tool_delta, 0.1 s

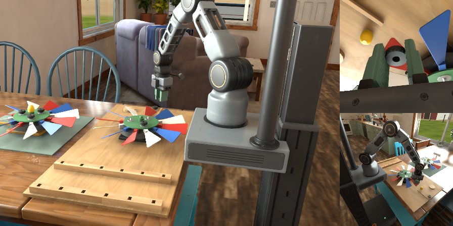R -21 469 1460, -1 100 1, 61 1 -79, 25. Base. Camera 1353, 1 35 94, 100 -4 0

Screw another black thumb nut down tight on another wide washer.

R457529500499500443475 B500500500
